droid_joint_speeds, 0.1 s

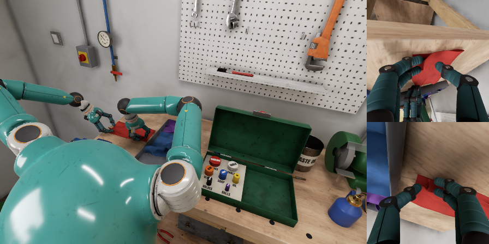R joints 120 20 -87 89 80 -84 -17, 481 99 25, 34 -8 -94, -34 92 -20, 23, tips 0 -21 146, 12 20 147, -12 19 146. L joints 122 99 -121 113 -57 31 17, 497 294 25, 34 -48 -81, 94 11 33, 25, tips 0 23 145, 12 -17 145, -12 -20 147. Torso joints 427. Base. Camera -239 -321 665, 81 22 -55, 29 -95 5

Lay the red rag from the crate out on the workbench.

[0.00, 0.00, 0.00, 0.00, 0.00, 0.00, 0.00, 0.83, 0.000, 0.000, 0.000, 0.000, 0.000, 0.000, 0.000, 0.000, 0.000, 0.00, 0.00, 0.00, 0.00, 0.00, 0.00, 0.00, 0.79, 0.000, 0.000, 0.000, 0.000, 0.000, 0.000, 0.000, 0.000, 0.000, 0.000, 0.000, 0.000, 0.00]
